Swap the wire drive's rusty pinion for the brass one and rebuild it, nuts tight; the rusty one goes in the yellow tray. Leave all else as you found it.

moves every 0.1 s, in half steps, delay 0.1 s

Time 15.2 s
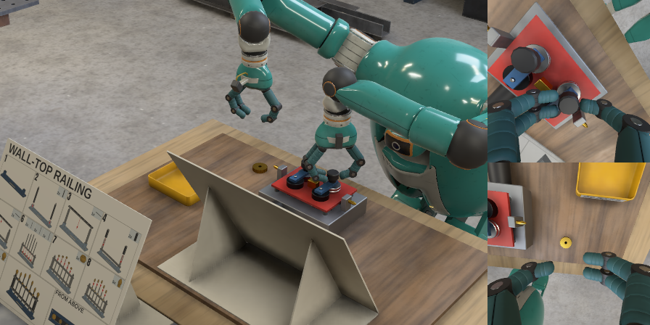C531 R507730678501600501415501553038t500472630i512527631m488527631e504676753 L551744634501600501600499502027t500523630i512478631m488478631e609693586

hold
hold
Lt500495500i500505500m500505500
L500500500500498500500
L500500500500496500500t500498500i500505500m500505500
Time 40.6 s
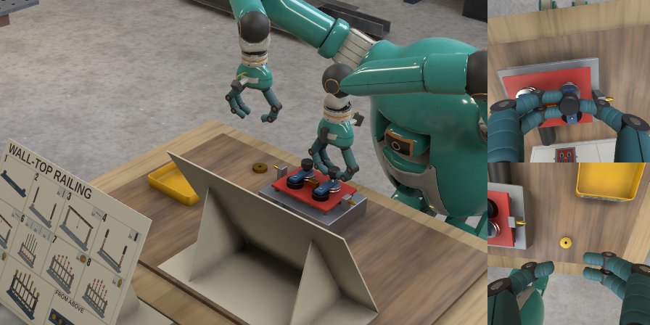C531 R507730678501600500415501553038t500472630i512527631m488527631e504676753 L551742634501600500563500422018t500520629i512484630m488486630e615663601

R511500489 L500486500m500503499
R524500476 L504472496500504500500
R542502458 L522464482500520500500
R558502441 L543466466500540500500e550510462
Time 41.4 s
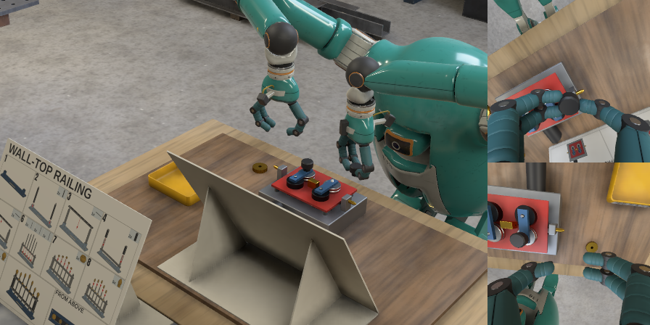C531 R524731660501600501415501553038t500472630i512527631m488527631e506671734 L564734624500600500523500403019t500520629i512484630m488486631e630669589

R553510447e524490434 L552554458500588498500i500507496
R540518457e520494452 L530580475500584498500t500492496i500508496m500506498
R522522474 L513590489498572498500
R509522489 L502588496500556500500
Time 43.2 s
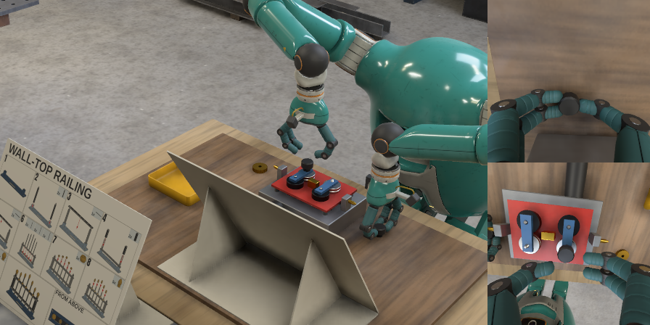C531 R538736646501600500415500553038t500472630i512527631m488527631e512670717 L576766614500600499435500424018t500520629i512484630m488486631e638688578

R501514490500472500500 L500502500500502500500t500501500i500499500m500499500
R501524490500454500500 Lt500502500i500498500m500498500
R501530494500440498500 Lt500503500i500497500m500497500
R500528498500448498500 Lt500504500i500496500m500496500
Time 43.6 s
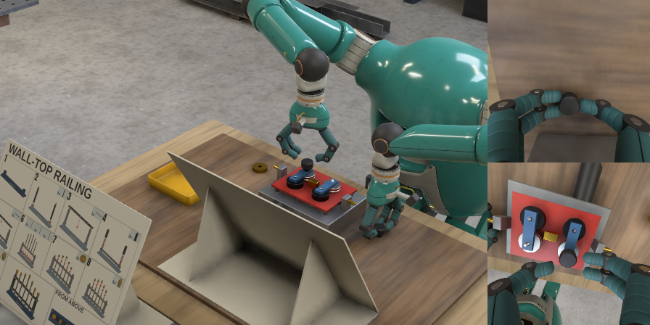C531 R538739645500600501406500535038t500472630i512527631m488527631e511673715 L576766614500600499434500425021t500522629i512483630m488485631e639688578

R500520500500468500500 L500500500t500509501i500490500m500488500
R500510500500484500500e500500500 L500486500t500505500i500492500
R500504502500494500500 L500466500m500492500
L500450500m500497500
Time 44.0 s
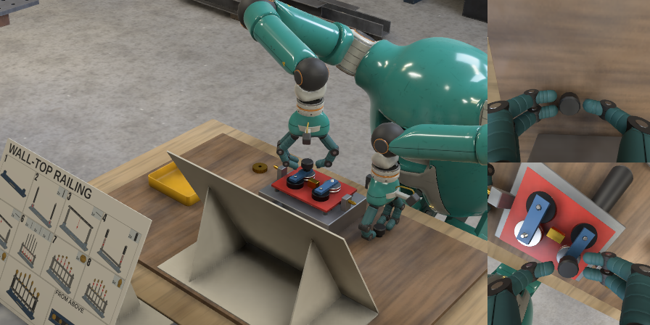C531 R538744645501600501400501508038t500472630i512527631m488527631e509676713 L576765614500600499434500425036t500529630i512475630m488476631e639687578

L500442500t500499500
L500448500
L500462500
L500480500
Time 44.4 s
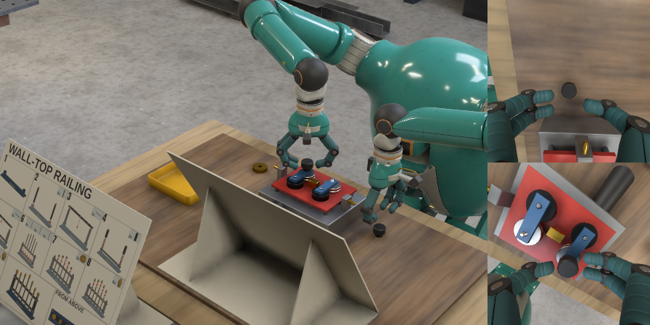C531 R538744645501600501400500507038t500472630i512527631m488527631e509676714 L576754614500600499434499425038t500528629i512473630m488473631e641683579

hold
L500500500
hold
Rt500504500i500497500m500497500
Rt500507500i500495500m500495500
Rt500506500i500495500m500495500
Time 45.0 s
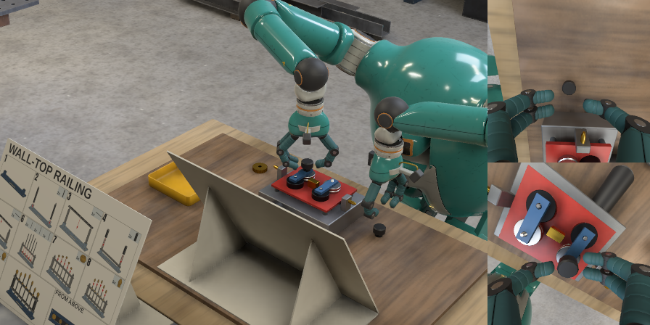C531 R538744645501600501400500507037t500473630i512526631m488526631e509676714 L576751614500600499434500425038t500528629i512473630m488473631e642683579

Ri500495500m500495500
Rt500497500i500495500m500495500
Ri500495500m500495500
Ri500495500m500495500
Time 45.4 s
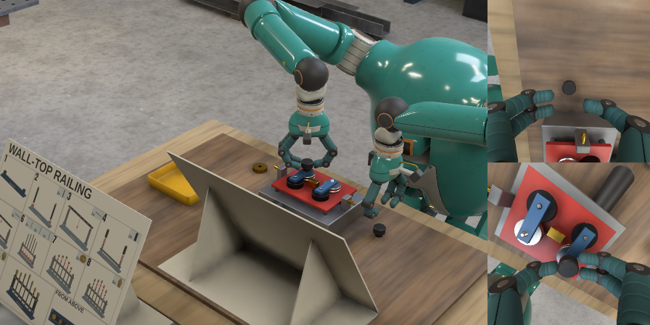C531 R538744645501600501400500507026t500477630i512520631m488520631e509676714 L576751614500600499434500425038t500528629i512473630m488473631e642683579

Ri500495500m500495500
Ri500495500m500495500
Rt500503499i500499499m500499499
Rt500506498i500498498m500498498
Rt500509497i500496497m500496497
Rt500511495i500492496m500493496
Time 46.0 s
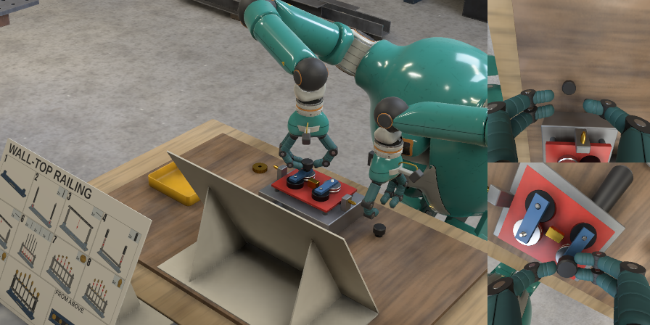C531 R538744645501600501400501507021t500477629i512516630m488515630e509676714 L576751614500600499434500425038t500528629i512473630m488473631e642683579

R502500500500484500500t500509496
R500498500500464500500t500510496i500491496m500491496
R500498498498432500500
R500498500498400500500t500509496e490518499
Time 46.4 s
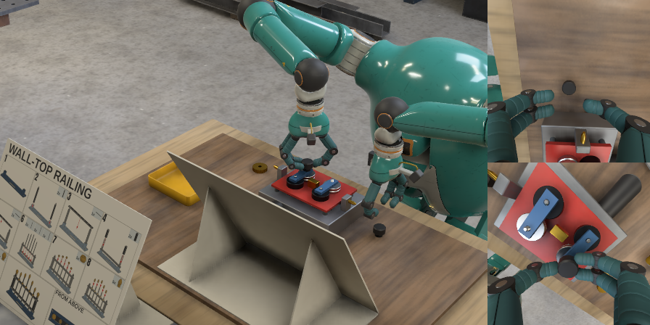C531 R538744645500600501401501488019t500479629i512515630m488515630e509677713 L576751614500600499434500425038t500528629i512473630m488473631e642683579

R500498500500386500500i500491496
R500498500500382500500e493520493
R500498500500380498500
R500500500500382498500e492520497
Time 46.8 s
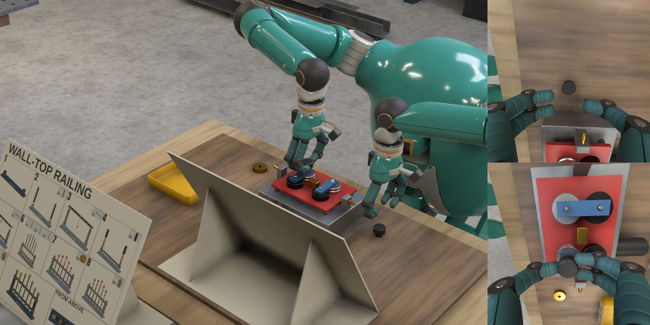C531 R538744645499600501436500423019t500479629i512515630m488515630e506681713 L576751614500600499434500425038t500528629i512473630m488473631e642683579

R500500500500382500500
R500498502500380500500
R500498502500382498500e492518499
R500500502500382498500
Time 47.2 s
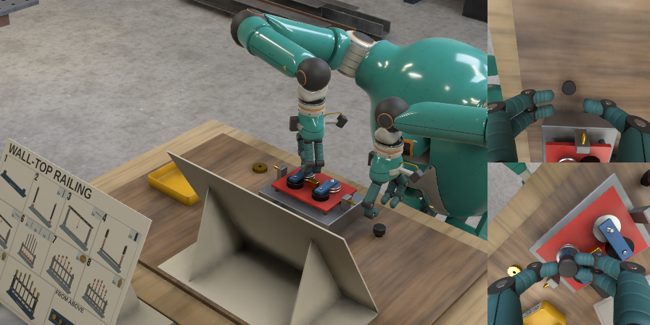C531 R538744644499600500531501405019t500479629i512515631m488515630e505687712 L576751614500600499434500425038t500528629i512473630m488473631e642683579

R500500502498382500500
R498498502498382500500e494518499
R498498502500382500500
R498498502500382500500e494516501
